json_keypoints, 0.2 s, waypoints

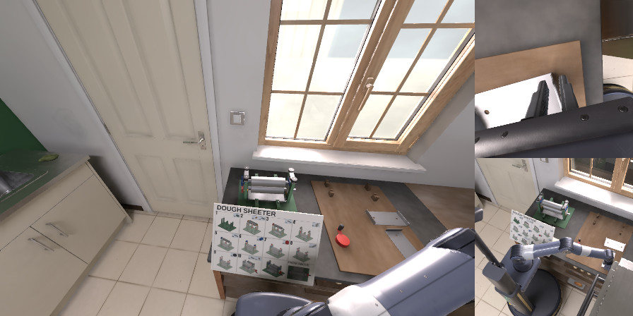R 346 -620 44, 2 -17 -99, -100 -10 0, 19. Base. Camera 27 160 798, 79 8 -61, 10 -99 0
{"arm": {"points": [344.4, -599.9, 162.2, 366.0, -618.0, 43.9, 327.0, -621.9, 43.9]}, "base": [0.0, 0.0, 0.000]}

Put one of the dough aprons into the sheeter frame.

{"arm": {"points": [343.6, -600.6, 151.1, 365.4, -619.0, 32.9, 326.4, -622.9, 32.8]}}
